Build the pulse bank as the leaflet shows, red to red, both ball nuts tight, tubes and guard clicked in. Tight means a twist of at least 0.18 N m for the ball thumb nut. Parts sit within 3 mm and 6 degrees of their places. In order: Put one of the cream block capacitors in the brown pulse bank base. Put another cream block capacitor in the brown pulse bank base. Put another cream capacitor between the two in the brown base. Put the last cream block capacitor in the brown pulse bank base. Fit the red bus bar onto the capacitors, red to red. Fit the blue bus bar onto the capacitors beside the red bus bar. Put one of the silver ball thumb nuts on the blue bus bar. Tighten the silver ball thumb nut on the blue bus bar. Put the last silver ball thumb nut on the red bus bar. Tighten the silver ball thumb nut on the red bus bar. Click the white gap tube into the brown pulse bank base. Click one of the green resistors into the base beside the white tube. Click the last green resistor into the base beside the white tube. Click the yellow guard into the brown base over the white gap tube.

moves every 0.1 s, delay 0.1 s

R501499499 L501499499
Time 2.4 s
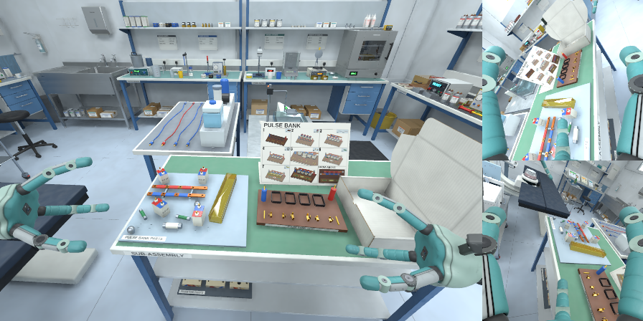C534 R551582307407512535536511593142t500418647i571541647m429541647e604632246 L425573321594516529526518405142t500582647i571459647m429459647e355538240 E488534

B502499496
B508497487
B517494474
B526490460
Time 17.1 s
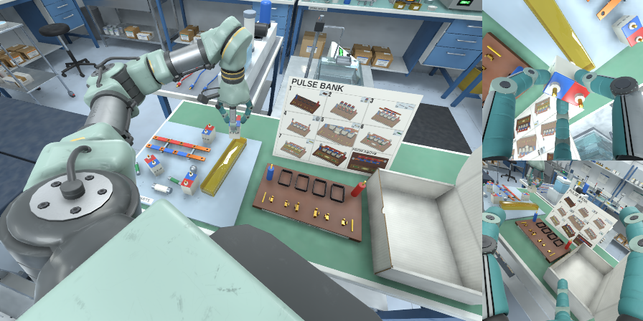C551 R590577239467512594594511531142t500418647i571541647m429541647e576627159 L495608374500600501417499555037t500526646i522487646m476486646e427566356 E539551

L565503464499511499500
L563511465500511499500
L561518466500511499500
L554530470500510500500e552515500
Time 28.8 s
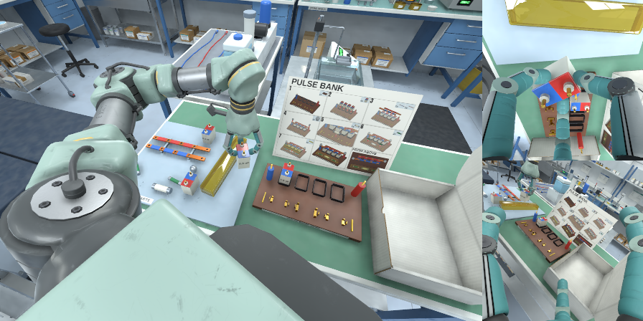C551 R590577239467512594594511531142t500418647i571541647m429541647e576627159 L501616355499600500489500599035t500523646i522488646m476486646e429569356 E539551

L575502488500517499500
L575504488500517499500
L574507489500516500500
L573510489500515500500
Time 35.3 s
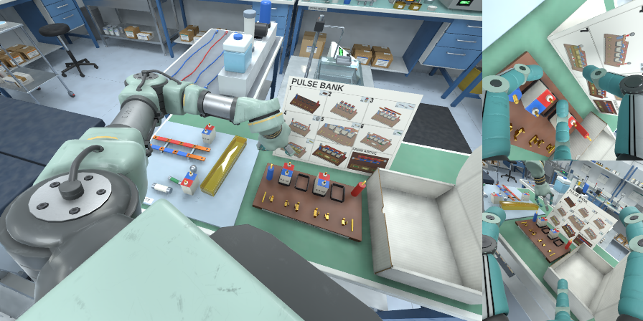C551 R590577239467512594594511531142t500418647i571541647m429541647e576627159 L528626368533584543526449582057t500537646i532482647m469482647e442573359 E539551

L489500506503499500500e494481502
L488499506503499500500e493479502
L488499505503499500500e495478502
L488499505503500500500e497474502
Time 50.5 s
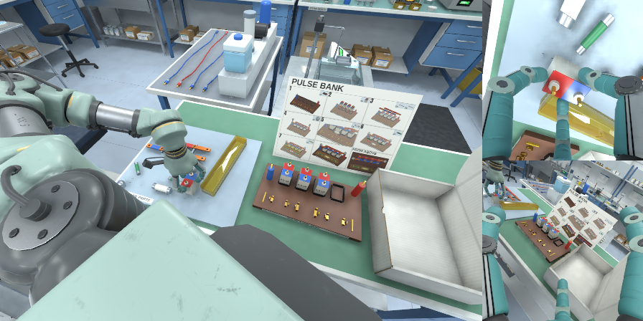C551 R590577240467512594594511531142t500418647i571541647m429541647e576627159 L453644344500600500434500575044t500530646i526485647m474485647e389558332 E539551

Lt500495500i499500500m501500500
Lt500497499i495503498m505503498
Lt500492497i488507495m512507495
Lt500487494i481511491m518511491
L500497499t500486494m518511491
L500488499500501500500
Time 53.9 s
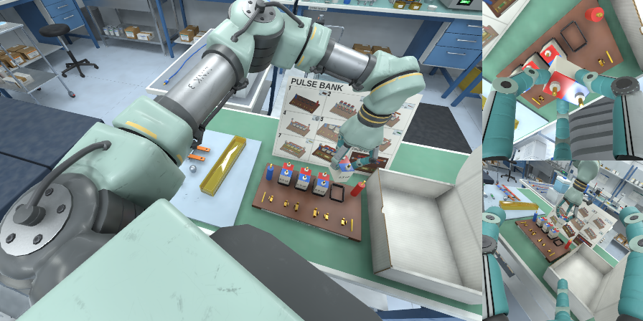C551 R590577239467512594594511531142t500418647i571541647m429541647e575627159 L571616339499600499586500449037t500527646i522487646m476487646e501537349 E539551

L521548499500526499500
L510541500500519499500
L504532500500513499500
L500518500501507499500
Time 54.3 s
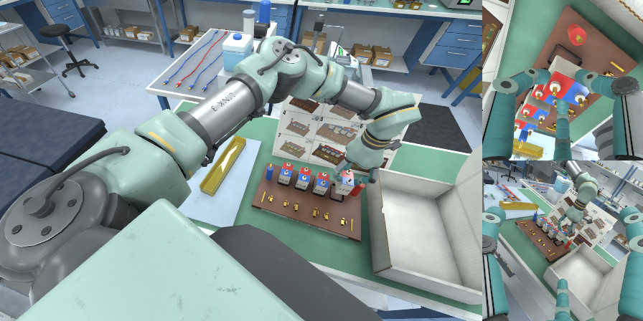C551 R590577239467512594594511531142t500418647i571541647m429541647e575627159 L579633339499600499567500425037t500527646i522487646m476487646e512550343 E539551

hold
hold
L498498500500500500500
hold
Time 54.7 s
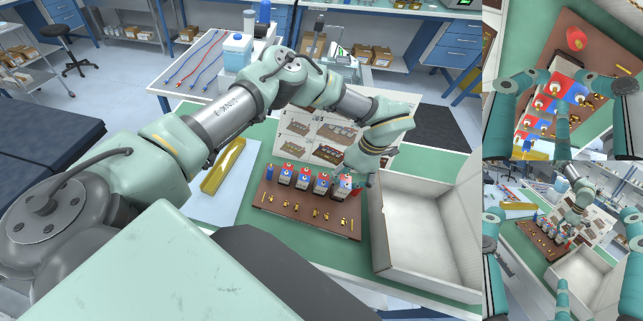C551 R590577239467512594594511531142t500418647i571541647m429541647e575627159 L579636339500600500563500423037t500527646i522487646m476487646e513553343 E539551

hold
L498499499
L498501500499500500500
L498503500
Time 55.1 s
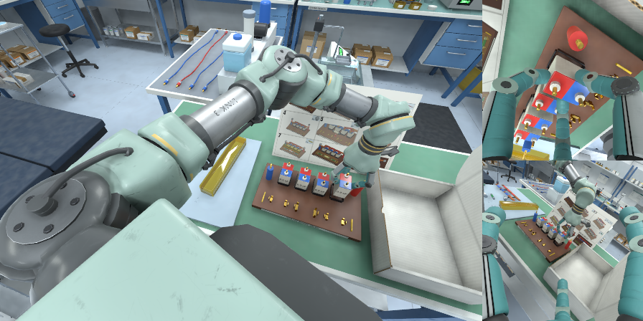C551 R590577239467512594594511531142t500418647i571541647m429541647e575627159 L579636339499600499563500422037t500527646i522487646m476487646e513553343 E539551

L498504501499501500500
L498504500
L498504500
L498505499
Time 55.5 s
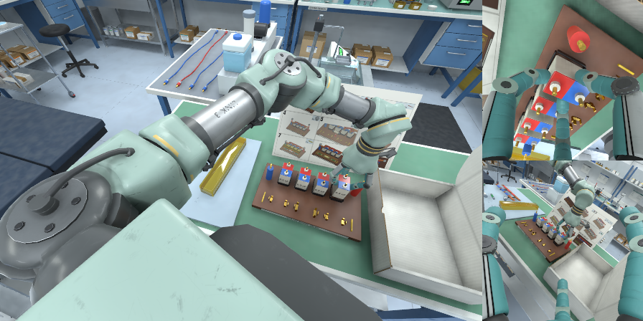C551 R590577239467512594594511531142t500418647i571541647m429541647e575627159 L579639339499600498563499422037t500527646i522487646m476487646e513555342 E539551

L498505499
L498505499
L498504500
L498504500
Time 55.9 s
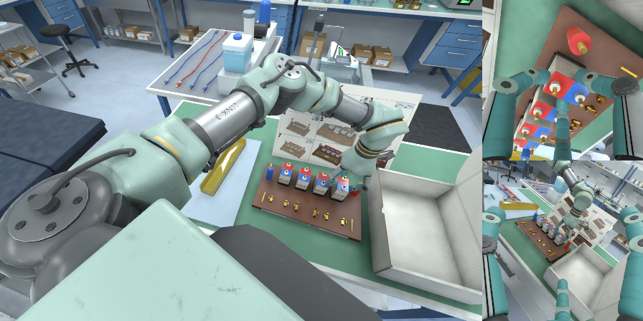C551 R590577239467512594594511531142t500418647i571541647m429541647e575627159 L579641339499600498562499422037t500527646i522487646m476487646e513557342 E539551

L499504500
hold
hold
hold
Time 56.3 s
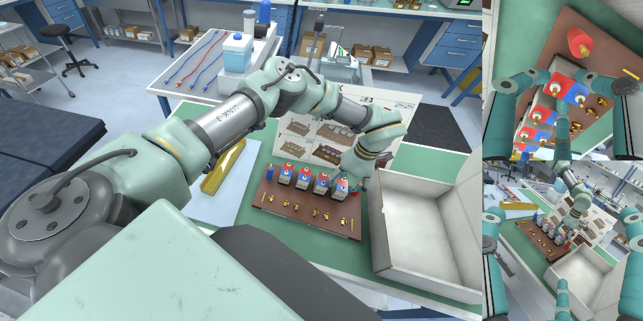C551 R590577239467512594594511531142t500418647i571541647m429541647e575627159 L579642339499600498562499422037t500526646i522487646m476487646e513558342 E539551

Lt500488495i485509493m516511493
L498500500t500494498i493505497m508506497
Lt500501500i500500501m500500501
Lt500501500i501499500m499499500
Lt500502500i502498500m498499500
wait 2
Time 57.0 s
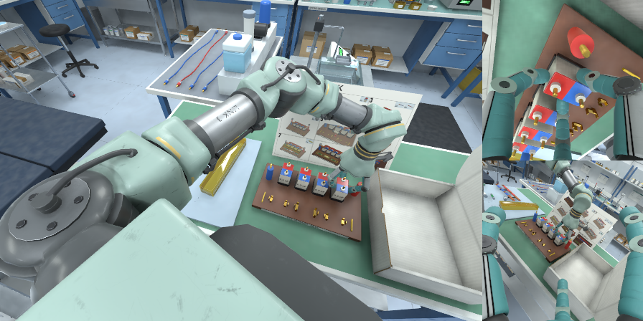C551 R590577239467512594594511531142t500418647i571541647m429541647e575627159 L579643340499600498562499422042t500529646i524486646m474485646e513558342 E539551

L498498499
Lm499499500
hold
Lm499499500
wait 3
Lm499500500
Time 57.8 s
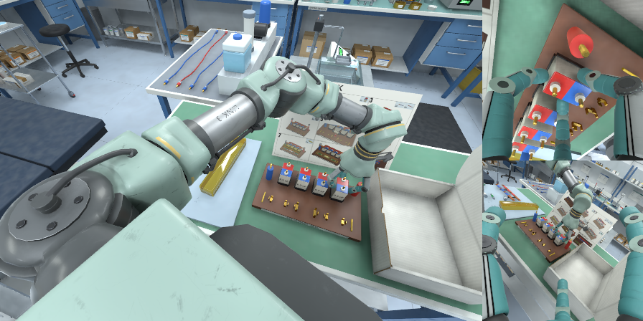C551 R590577239467512594594511531142t500418647i571541647m429541647e575627159 L579643339499600498562499422043t500530646i524485646m473485646e513558342 E539551

L497498501
hold
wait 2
L498488500
L496476500500499499500t500501500i500501500m503500500
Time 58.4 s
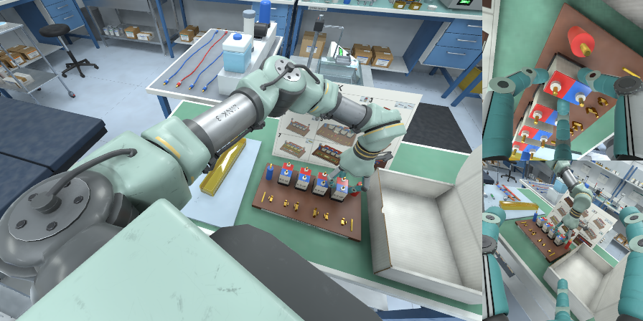C551 R590577239467512594594511531142t500418647i571541647m429541647e575627159 L579642340499600498562499422043t500530646i524485646m473486646e513558342 E539551

L488464503501496498500t500498500i496503499m504501499
L475461507502491496500t500492498i490506496m510505497
L456465515505485492500t500487496i484509493m515509494
L441473520507480489500t500499500i500500501m500500501
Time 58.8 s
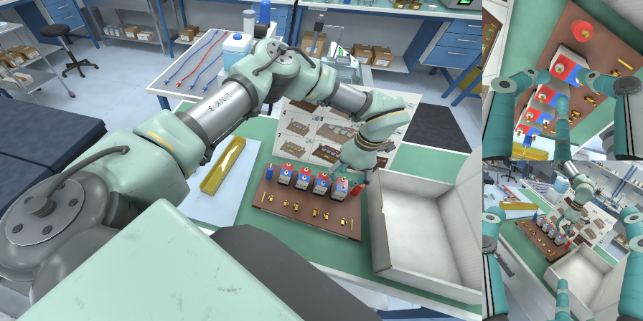C551 R590577239467512594594511531142t500418647i571541647m429541647e575627159 L575632341501600500566499425036t500528646i521488645m477487645e507550346 E539551

L430483524509477486500t500505502i508495503m494497503
L426489524510474484500
L425493523511472483500
L426496522511470482500
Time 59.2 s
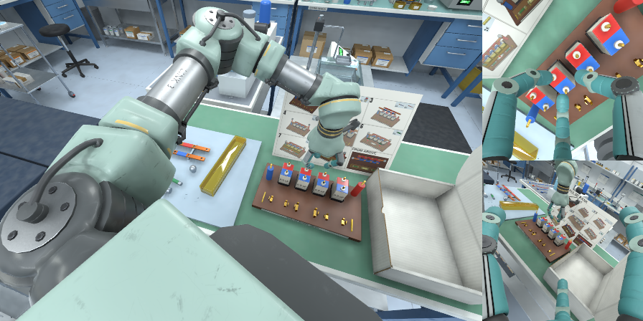C551 R590577239467512594594511532142t500418647i571541647m429541647e575627159 L553625350516598513583494445036t500527646i521488646m478487646e480542358 E539551

L427498522511469483500
L427500523510468484500
L428501524507467486500
L428502525505466487500
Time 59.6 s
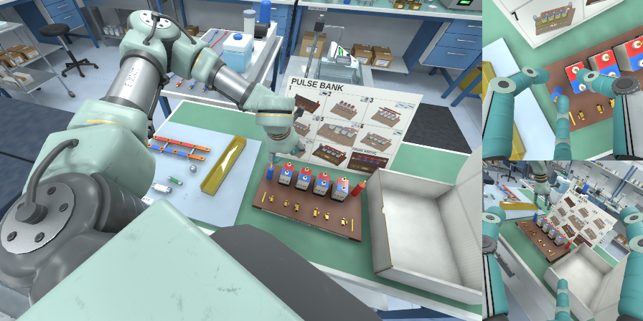C551 R590577239467512594594511531142t500418647i571541647m429541647e576627159 L524624360528589537596477483039t500528646i524486646m476487646e443547361 E539551

L429504525501466490500
L429504525498466493500
L429505526493467495500e443506476
L429506526489467496500
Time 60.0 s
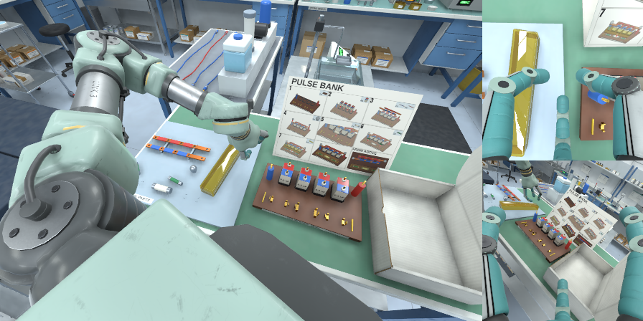C551 R590577239467512594594511531142t500418647i571541647m429541647e576627159 L502625369522585547592466518039t500528646i524486646m476487646e424552356 E539551

L429507527485468497500
L430509527482468497500
L430510527481469498500
L430511527480471498500
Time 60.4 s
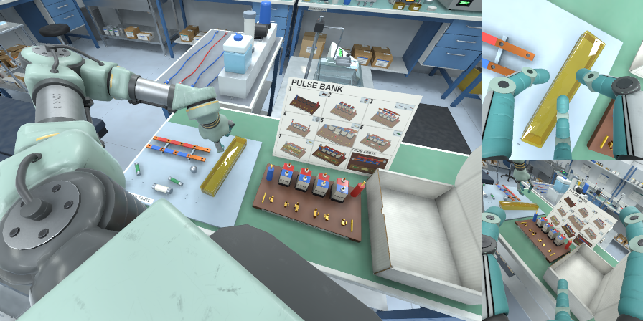C551 R590578239467512594594511531142t500418647i571541647m429541647e575627159 L476629379508592538575469559039t500528646i524486646m476487646e405554346 E539551

L431513527481473497500
L433516526482475497500
L439518523486479497500
L448519519489483498500
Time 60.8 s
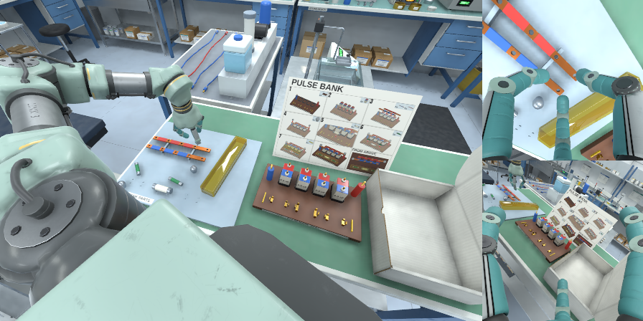C551 R590578239467512594594511531142t500418647i571541647m429541647e576627159 L451635389501599516548486586039t500528646i524486646m476487646e396555339 E539551

L462520513493488498500
L475519508496491499500
L488512504
L495505501
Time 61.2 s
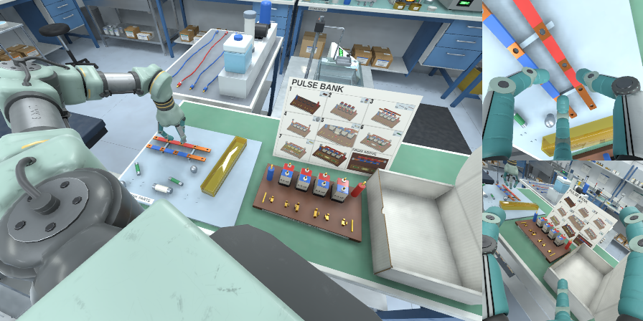C551 R590578239467512594594511531142t500418647i571541647m429541647e576627159 L436642394502600505532495595039t500528646i524486646m476487646e396557338 E539551

hold
hold
hold
hold
hold
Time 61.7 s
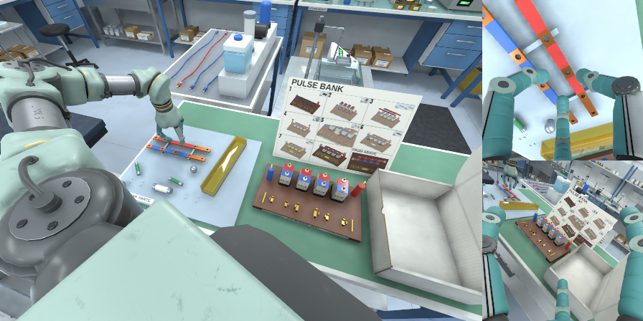C551 R590578239467512594594511531142t500418647i571541647m429541647e576627159 L434644395502600505530495595039t500528646i524486646m476487646e396557339 E539551

L502498498
hold
L502498498
L501498498
hold
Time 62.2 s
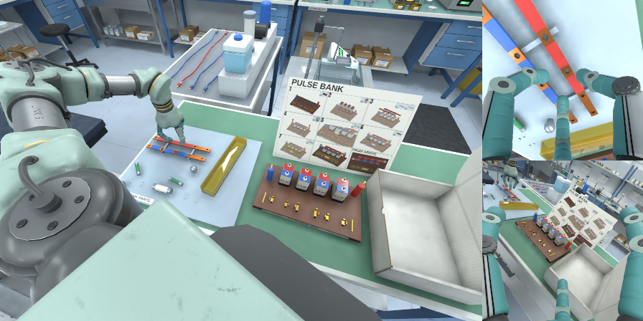C551 R590578239467512594594511531142t500418647i571541647m429541647e576627159 L435644395502600505530495595039t500528646i524486646m476487646e396557339 E539551

hold
L500503499
L500509500
L500515500500499501500
